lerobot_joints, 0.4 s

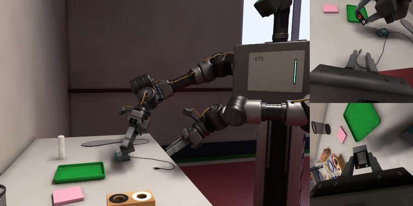R joints 49 49 -40 98 -67 -42 -10, 648 -372 92, 65 4 -76, -67 -44 -59, 41. L joints 63 -7 -84 77 -29 -39 -99, 544 -255 71, 45 -66 -60, -83 -56 -1, 26. Torso joints 672. Camera 1289 218 345, -80 -58 -11, -59 81 1
{"right_j1.pos": 49.3, "right_j2.pos": 48.9, "right_j3.pos": -40.4, "right_j4.pos": 97.7, "right_j5.pos": -66.8, "right_j6.pos": -41.6, "right_j7.pos": -9.8, "right_grip.pos": 37, "left_j1.pos": 63.0, "left_j2.pos": -7.4, "left_j3.pos": -84.3, "left_j4.pos": 77.4, "left_j5.pos": -29.3, "left_j6.pos": -38.6, "left_j7.pos": -99.5, "left_grip.pos": 23, "t1.pos": 671.7}

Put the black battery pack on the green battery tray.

{"right_j1.pos": 58.8, "right_j2.pos": 43.2, "right_j3.pos": -48.1, "right_j4.pos": 80.5, "right_j5.pos": -68.7, "right_j6.pos": -46.8, "right_j7.pos": -27.1, "right_grip.pos": 28, "left_j1.pos": 64.4, "left_j2.pos": -1.3, "left_j3.pos": -80.7, "left_j4.pos": 88.4, "left_j5.pos": -36.8, "left_j6.pos": -41.8, "left_j7.pos": -93.7, "left_grip.pos": 23, "t1.pos": 671.7}
